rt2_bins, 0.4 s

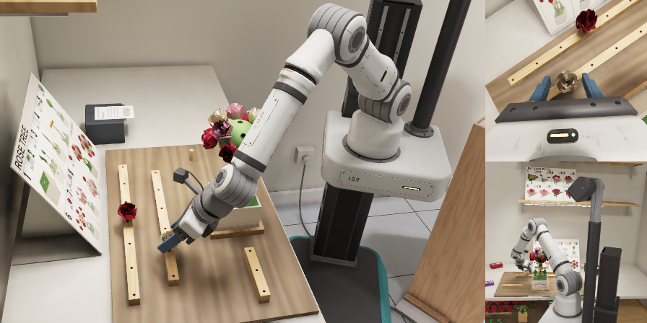R 538 -455 78, -7 -60 -80, -99 13 -1, 62. Base. Camera 1344 -227 870, -82 -9 -57, -16 98 8

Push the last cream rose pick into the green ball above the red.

0 128 127 124 128 128 128 203 128 128 128
